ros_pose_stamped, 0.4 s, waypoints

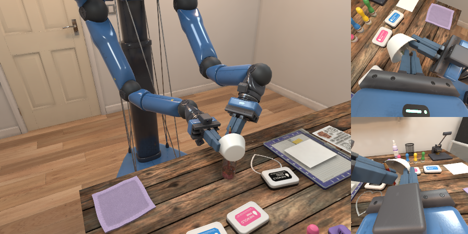R 740 -18 130, 100 -6 -6, -5 -99 11, 5. L 732 29 138, 31 -67 -68, -94 -34 -10, 6. Camera 1212 -363 558, -80 35 -49, 42 91 -4
right_pose: {position: {x: 0.7402, y: -0.0181, z: 0.1304}, orientation: {x: 0.729, y: 0.019, z: 0.682, w: 0.059}}
right_gripper: {position: 0.0048}
left_pose: {position: {x: 0.7323, y: 0.0295, z: 0.1385}, orientation: {x: 0.738, y: -0.543, z: 0.352, w: 0.193}}
left_gripper: {position: 0.0059}

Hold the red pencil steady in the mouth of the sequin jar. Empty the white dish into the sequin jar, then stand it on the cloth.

right_pose: {position: {x: 0.7439, y: -0.0192, z: 0.1306}, orientation: {x: 0.744, y: 0.013, z: 0.666, w: 0.051}}
right_gripper: {position: 0.0004}
left_pose: {position: {x: 0.7324, y: 0.0293, z: 0.1380}, orientation: {x: 0.738, y: -0.543, z: 0.351, w: 0.194}}
left_gripper: {position: 0.0000}
